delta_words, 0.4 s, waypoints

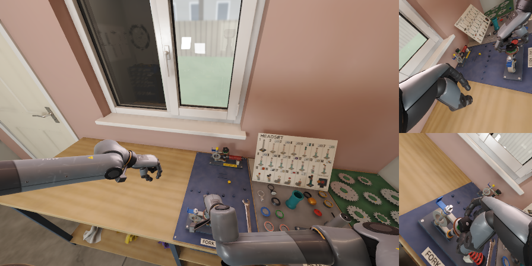R 42 611 265, -1 100 1, -7 -1 100, 25, tips 17 17 108, 27 75 110, 6 44 75, -13 40 66. L -201 496 366, 1 100 0, -78 1 -62, 3, tips 17 -32 123, 25 -60 125, 6 -44 75, -13 -40 66. Base. Camera 728, 0 58 81, 100 0 0

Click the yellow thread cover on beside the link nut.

R right 8 up 23 away 12 cw 1 close 1t500502500i500498500m500500500r500500500 L right 0 open 1t500500500i500500500m500500500r500500500 B500500500
